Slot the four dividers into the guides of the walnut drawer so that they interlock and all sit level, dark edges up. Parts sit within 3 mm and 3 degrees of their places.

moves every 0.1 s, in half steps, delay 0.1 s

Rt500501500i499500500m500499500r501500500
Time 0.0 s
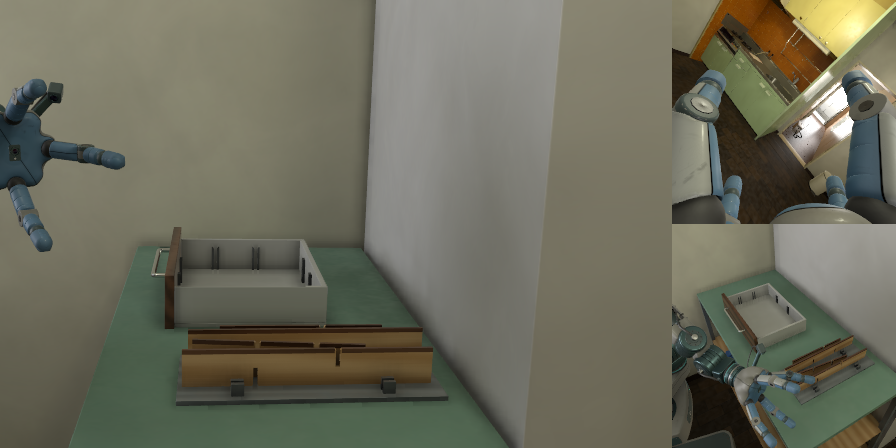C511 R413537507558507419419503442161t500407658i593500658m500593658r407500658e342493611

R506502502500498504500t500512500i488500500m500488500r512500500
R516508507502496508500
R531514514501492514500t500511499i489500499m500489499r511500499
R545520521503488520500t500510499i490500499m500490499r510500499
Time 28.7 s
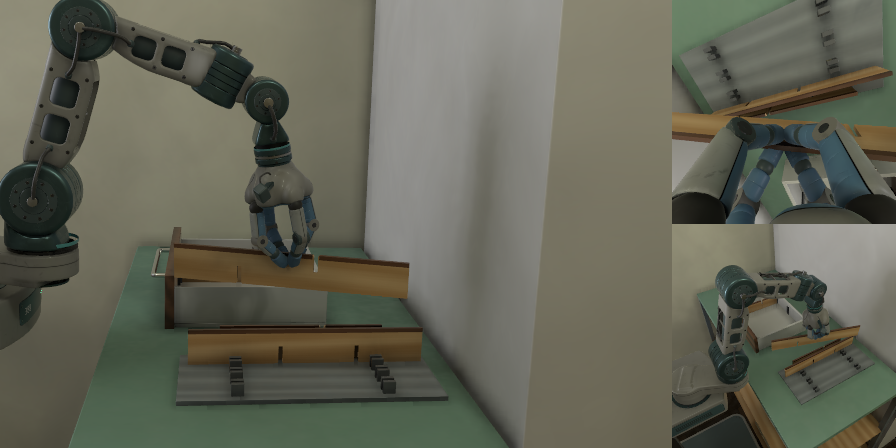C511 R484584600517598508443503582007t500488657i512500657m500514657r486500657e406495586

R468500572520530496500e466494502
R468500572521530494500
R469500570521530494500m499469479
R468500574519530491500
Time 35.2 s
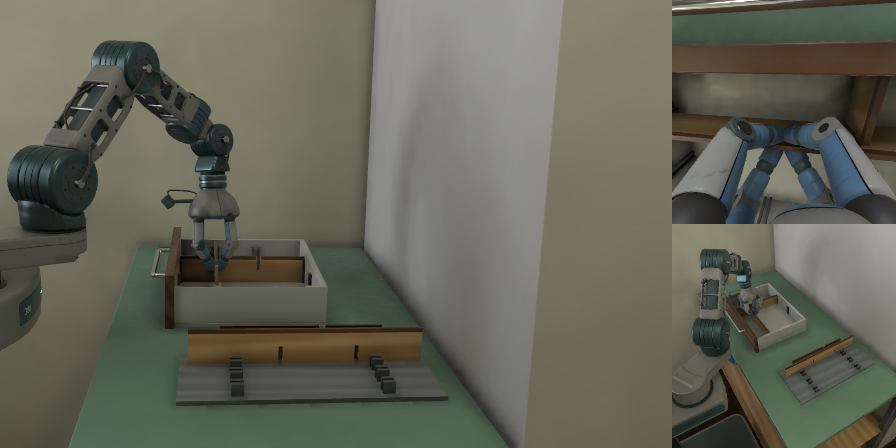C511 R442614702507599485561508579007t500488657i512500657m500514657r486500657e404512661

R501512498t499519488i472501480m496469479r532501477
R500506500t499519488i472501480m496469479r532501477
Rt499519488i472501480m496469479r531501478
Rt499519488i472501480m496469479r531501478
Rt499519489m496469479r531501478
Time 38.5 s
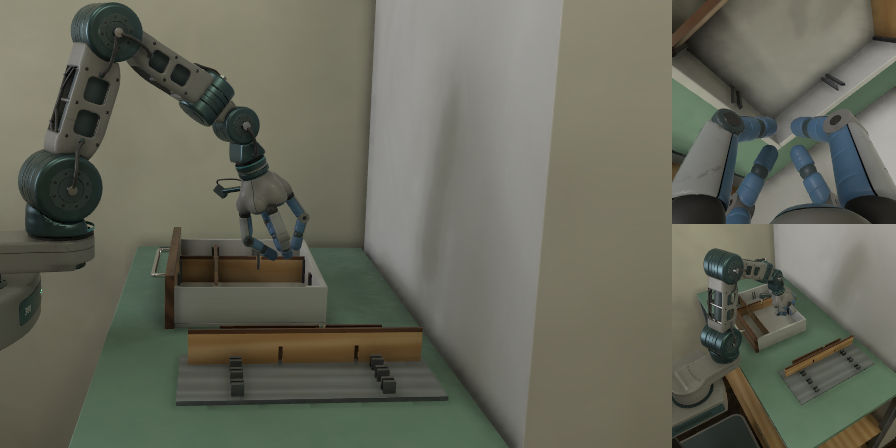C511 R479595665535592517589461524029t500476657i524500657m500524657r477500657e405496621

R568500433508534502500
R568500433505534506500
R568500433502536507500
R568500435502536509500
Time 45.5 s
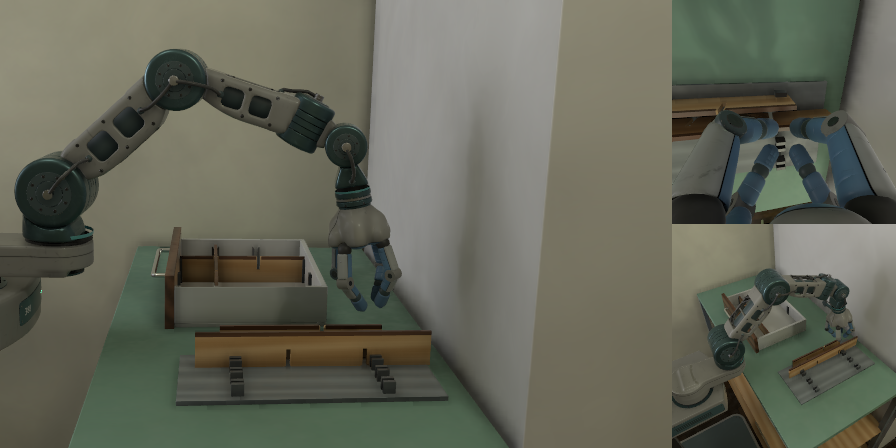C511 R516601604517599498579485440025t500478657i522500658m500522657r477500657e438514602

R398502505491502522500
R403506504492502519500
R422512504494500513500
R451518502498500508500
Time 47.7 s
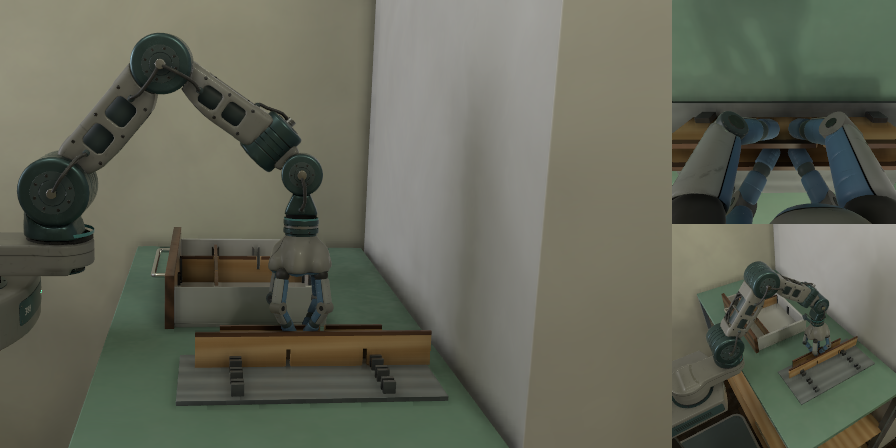C511 R489616605501600492580494440022t500479657i521500658m500521658r480500657e431508607

Rt500505500i494500499m500494499r505500500
Rt500501500i498500499m500498499r501500499
Rt500507496i486500493m500486493r513500493
Rt500515490i475500484m500475484r524500484
Rt500520487i468500477m500468477r531500478
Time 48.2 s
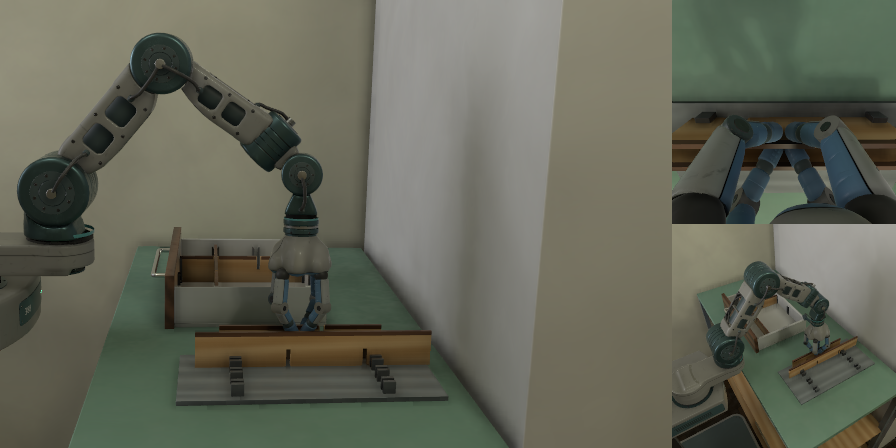C511 R489616605501600492580494440010t500485657i515500657m500514658r486500657e431508607

R498496499t500518489i469500479m500469479r529500480
R500480500
R500462500
R500442500m500470479
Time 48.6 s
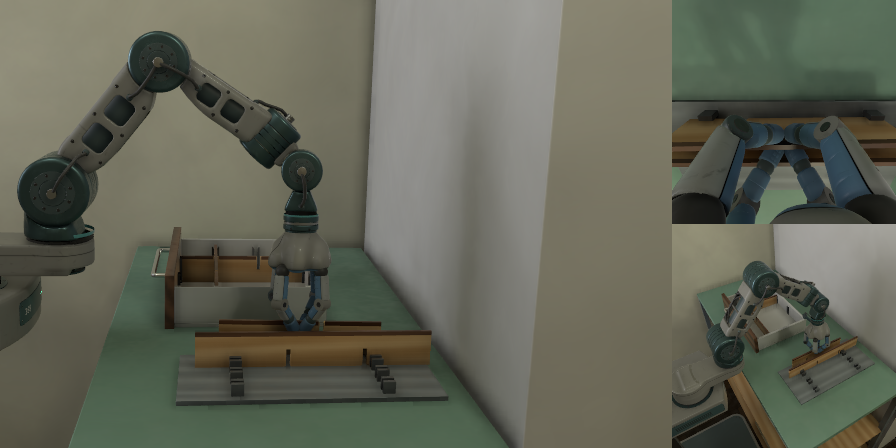C511 R489613605501600492580494440007t500487655i513500657m500513657r487500656e430507607

R500428500
R499414504
R497404511
R487414538501500502500
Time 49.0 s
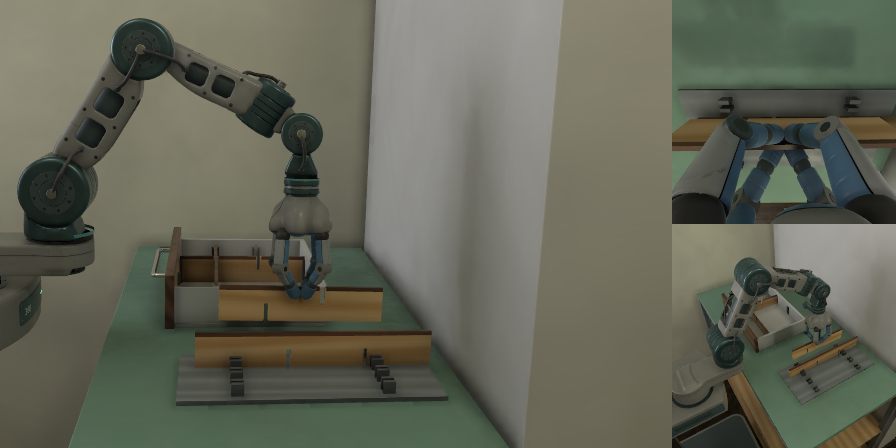C511 R489597606502600492579494440007t500487655i513500657m500513657r487500656e424503606

R476432566503500503500
R470460587506500502500
R465482596508500500500
R463498597512500502500
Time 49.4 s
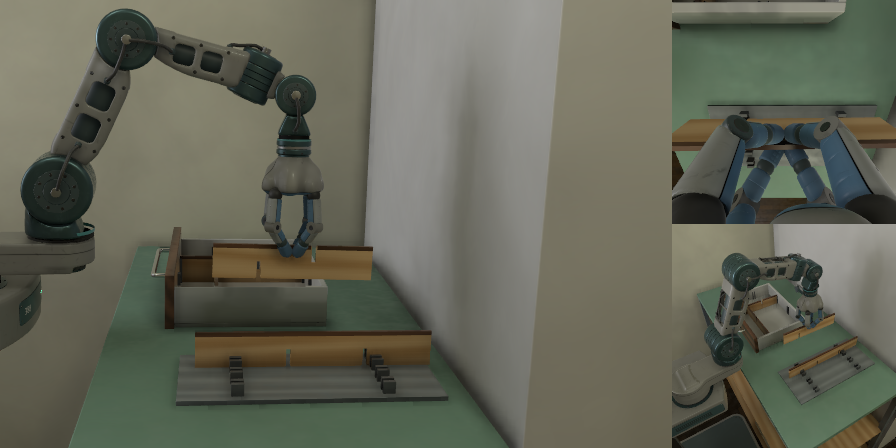C511 R484584621501600495579496439007t500487655i513500657m500513657r487500656e416499610

R463502597516500503500
R464504598516500503500
R464504600514500502500
R463504602510500503500
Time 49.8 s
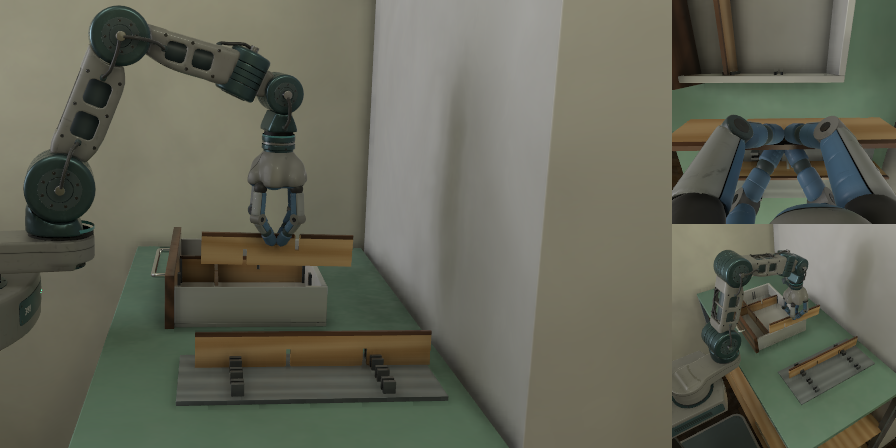C511 R477584640500600504579502439007t500487655i513500657m500513657r487500656e411498616

R462504599
R464504600500500500500
R464504600496500499500
R465504596492500498500
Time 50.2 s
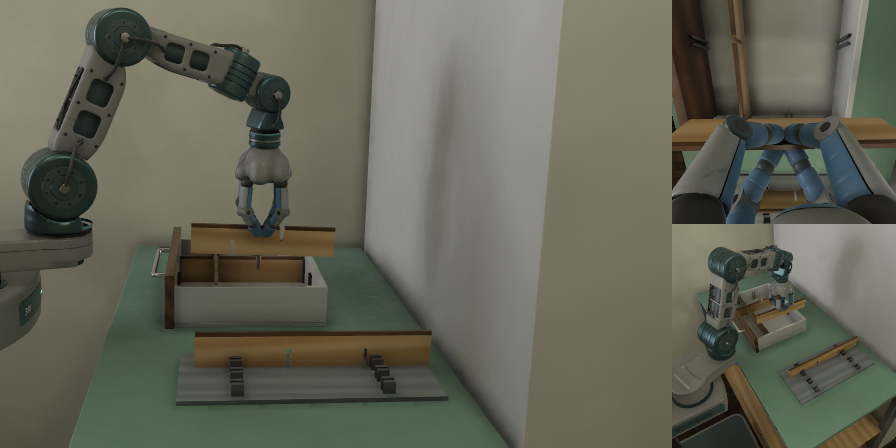C511 R469585662499600507579505439007t500487655i513500657m500513657r487500656e409498625

R467504588490498499500
R470504579490498499500
R475504570490500497500
R479506556492500498500
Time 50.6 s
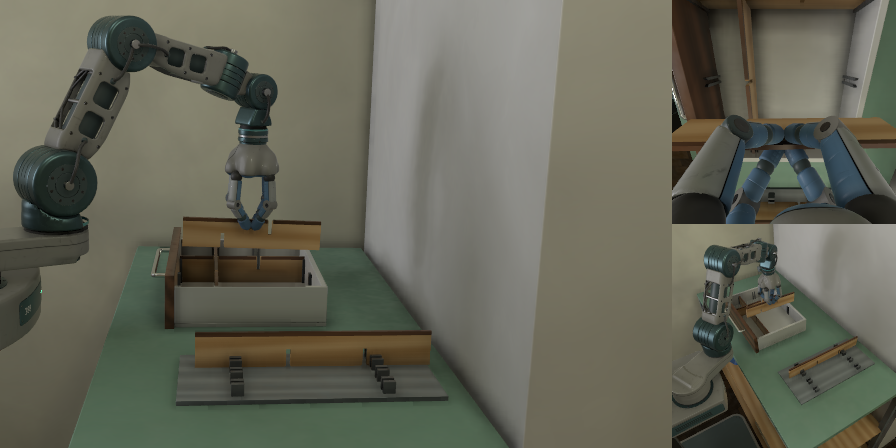C511 R462586681499600500580501440007t500487655i513500657m500513657r487500656e407501638

R482506545496500499500
R489508530
R494508521
R497506511
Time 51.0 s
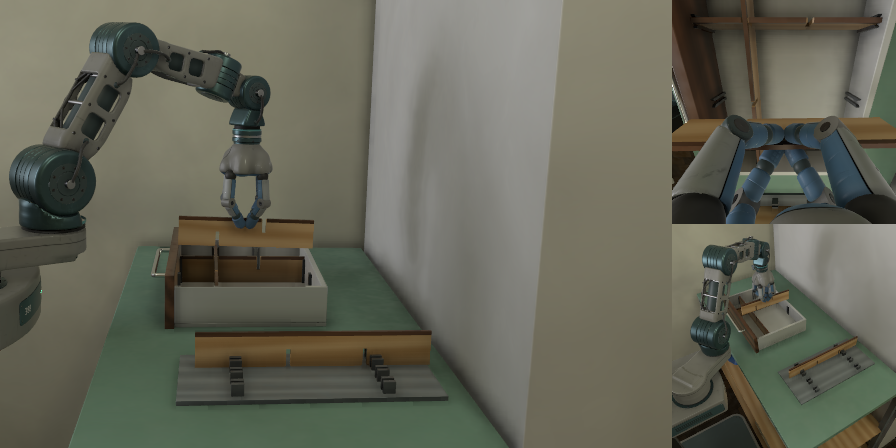C511 R458588692500600496580497440007t500487655i513500657m500513657r487500656e407503646

hold
hold
hold
R502500499497500497500
R502502499495500494500
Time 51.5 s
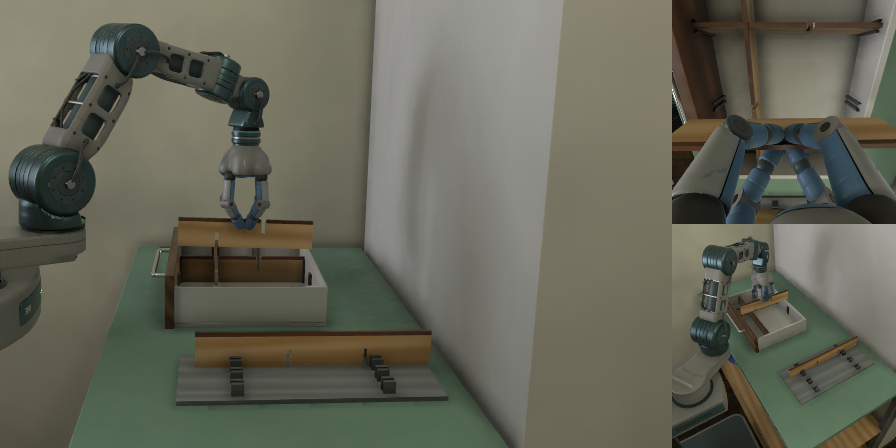C511 R457589693500600496580498440007t500487655i513500657m500513657r487500656e407504647

R499508502
R500514500498500499500
R501518498
R500520500
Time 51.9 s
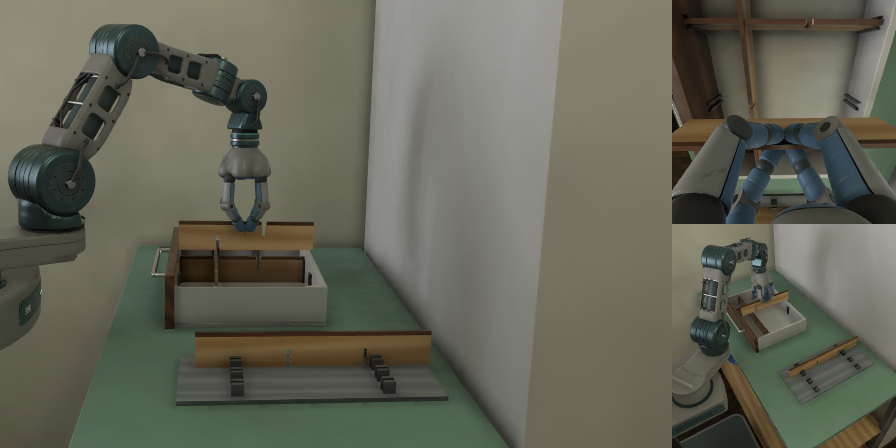C511 R458590693503600494580494440007t500487655i513500657m500513657r487500656e406504649

R496518499
R496518499
R496518499
R498520499
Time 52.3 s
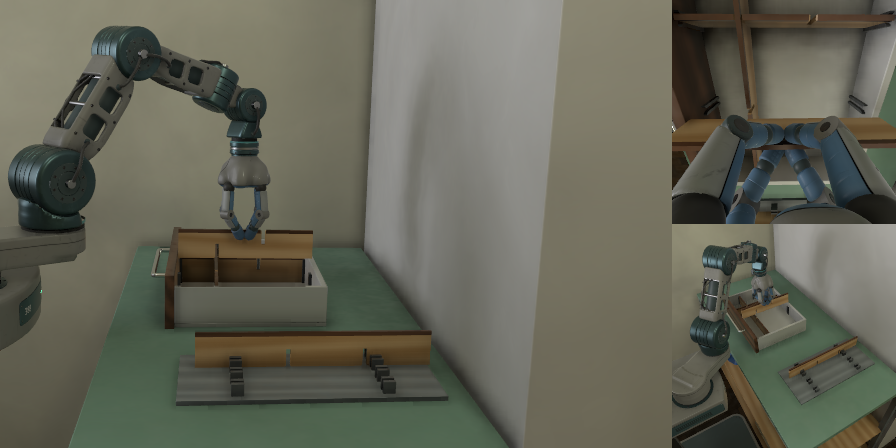C511 R457595693503600494579494440007t500487655i513500657m500513657r487500656e407505650

R500520500
R500522500
R500522500
R500522500
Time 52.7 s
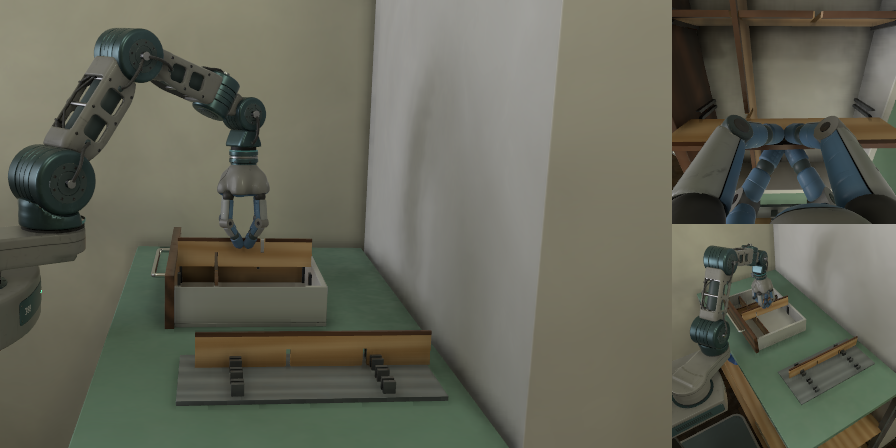C511 R457599693503600494580494440007t500487655i513500657m500513657r487500656e408506651

R500524500
R501526498
R500524500
R500524500t500516490i470501479m500470478r528501481
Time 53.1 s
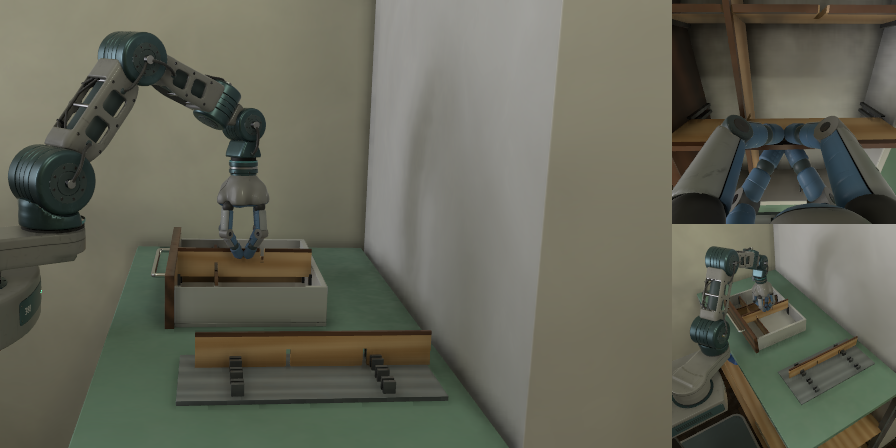C511 R457604693502600494579494440007t500487655i513500657m500513657r487500656e409508652

R500524500
R500524500
R500526500
R500526500
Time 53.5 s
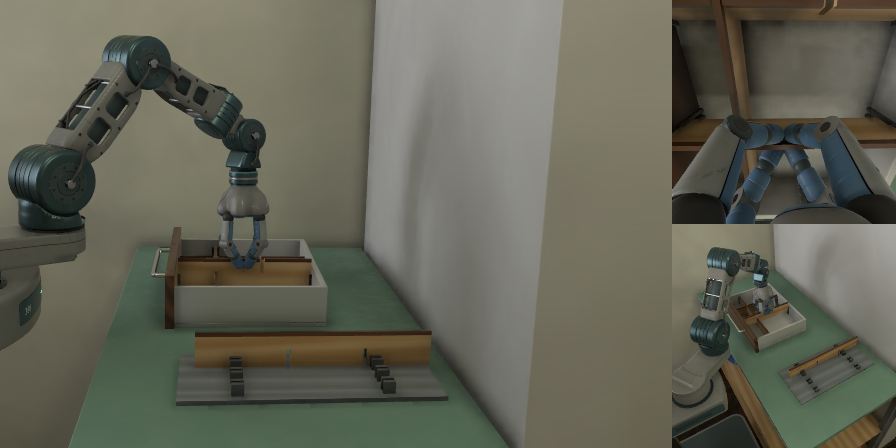C511 R457610693503600494580494440007t500487655i513500657m500513657r487500656e411509653

R500522500
R500516500
R501512498
R500508500i470501479r528501481
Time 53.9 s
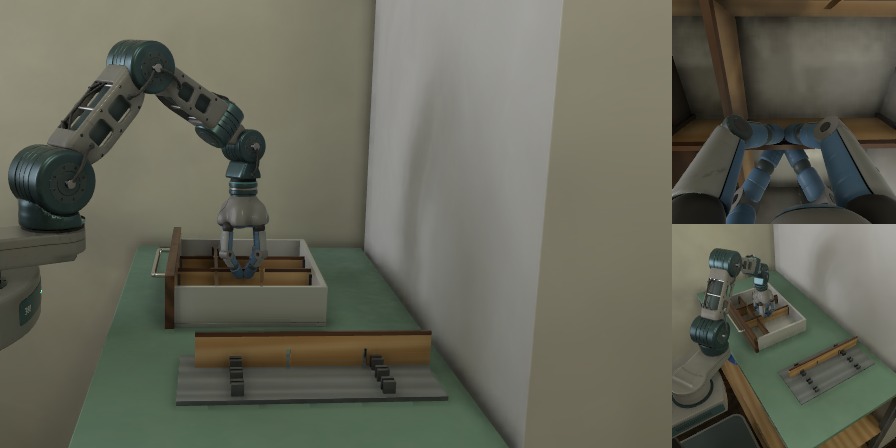C511 R457615693502600494580494440007t500487655i513500657m500513657r487500656e412511655

Ri470501479r528501481
Rt500516491i470501480r528501482
Ri470501479r528501481
Ri470501479r528501481
Rt500512493i476501485m500476485r521501487
Rt500504498i492500496m500492496r508500496
R501502498t500499500i501500500m500501500r499500500
Rt500497500i503500500m500503500r497500500
Rt500495500i505500500m500505500r495500500
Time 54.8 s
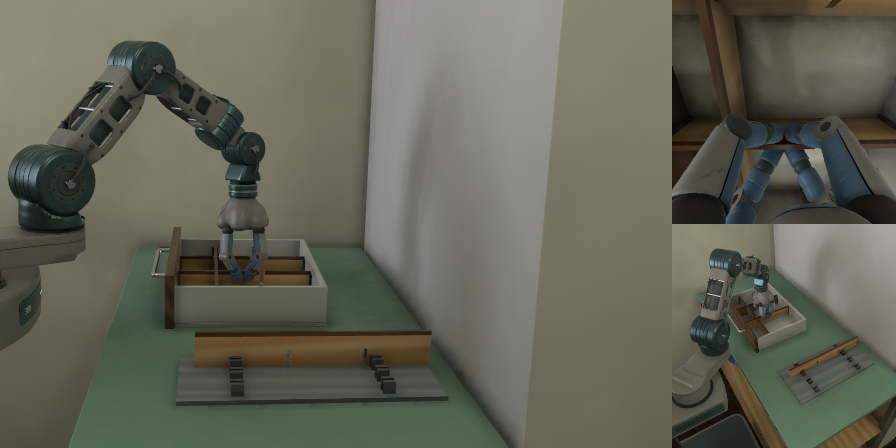C511 R457616693503600494580494440010t500485656i515500657m500514657r486500656e412511655

R500502500t500492501i508500500m500509500r492500500
Rt500491501i509500500m500509500r491500501
Rt500496501i506500500m500506500r495500501
R500496500i502500500m500502500
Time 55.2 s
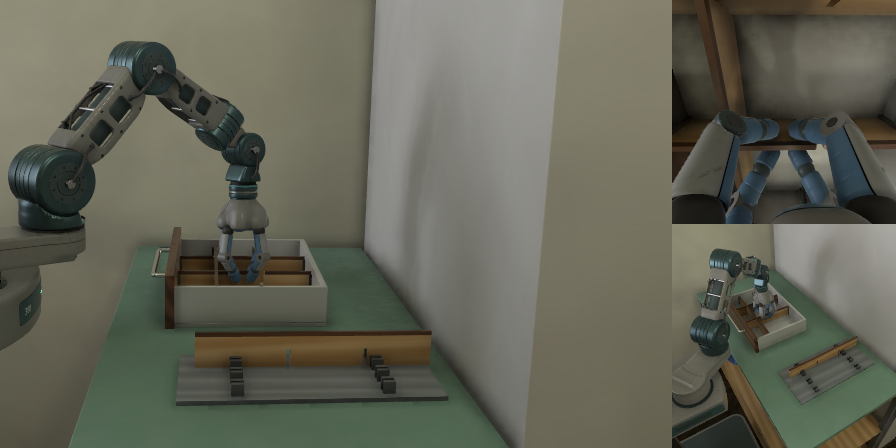C511 R457617693503600494580494440026t500477657i522500657m500522657r479500657e413511655

R500478500
R501456498
R505430491
R511416478501500496500
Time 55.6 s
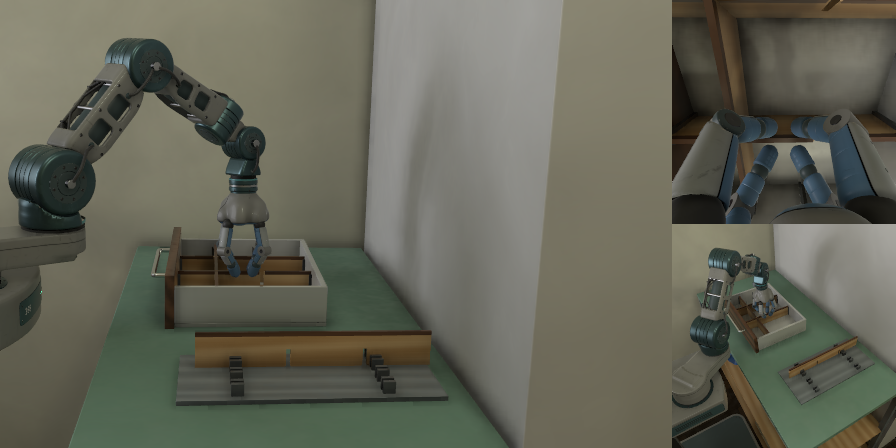C511 R457612693503600494580494440029t500477657i524500657m500524657r476500657e411510654

R524428449507500492500
R536450421511500484500
R542472408517500478500
R539488411521498473500
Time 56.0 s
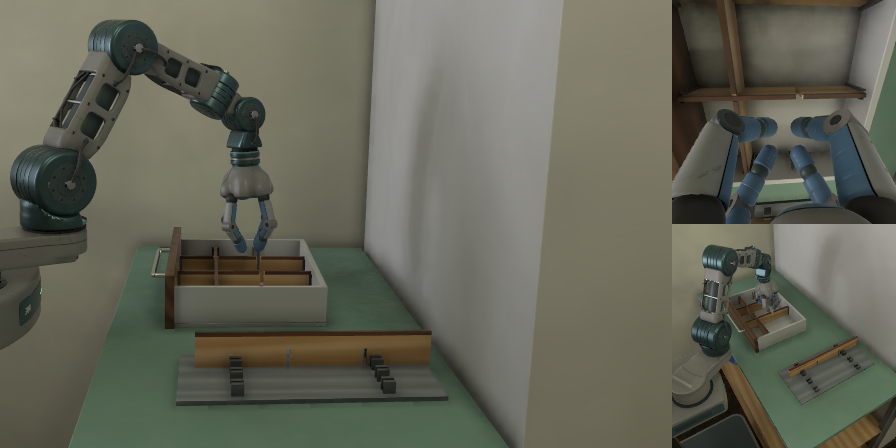C511 R462597682510600499579492439029t500477657i524500657m500524657r477500657e406501642

R539496411521498471500
R543498406519500472500
R544500402512500474500e488488428
R546502401506500481500
